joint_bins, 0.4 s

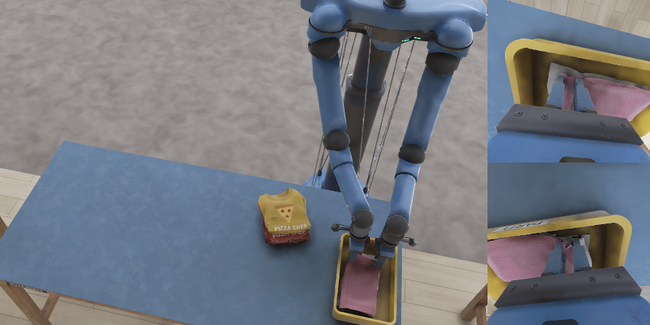R joints -25 39 43 -1 -76 -64, 616 24 53, 10 3 -99, -100 2 -10, 20. L joints -9 28 61 2 -84 -82, 616 126 52, 9 -5 -99, 100 -1 9, 22. Torso joints 733. Base. Camera 1591 -233 1691, -63 -12 -77, -20 98 1

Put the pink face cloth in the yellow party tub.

127 123 137 128 123 129 128 128 125 133 128 126 128 127 128 128 128 128
